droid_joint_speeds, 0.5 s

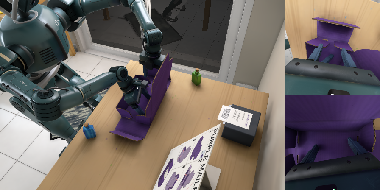R joints 94 20 -107 94 -115 63 -109, 544 -30 18, 47 9 -88, 21 -98 1, 96. L joints 103 21 -109 75 -70 79 -44, 530 97 76, -4 -5 -100, 100 -6 -4, 60. Torso joints 251. Base. Camera 854 -636 852, -31 59 -74, 92 38 -9

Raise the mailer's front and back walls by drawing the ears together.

[0.25, 0.19, 0.15, 0.31, 0.25, 0.23, 0.01, 0.49, 0.01, 0.01, -0.01, 0.03, -0.03, -0.04, 0.01, 0.62, 0.000, 0.000, 0.000, 0.000]
